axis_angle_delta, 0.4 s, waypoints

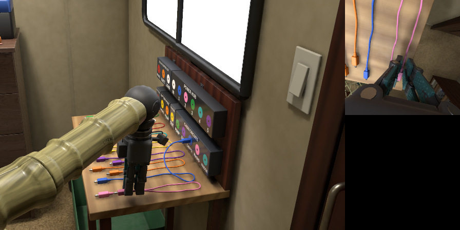R 443 -587 802, -8 3 -100, -41 -91 1, 12. Camera -18 -1250 1366, 60 69 -41, 76 -65 4

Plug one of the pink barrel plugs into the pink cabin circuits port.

position: 2.7 0.7 6.3; rotation: 0.01 0.01 -1.00 30.9; gripper: 0.0
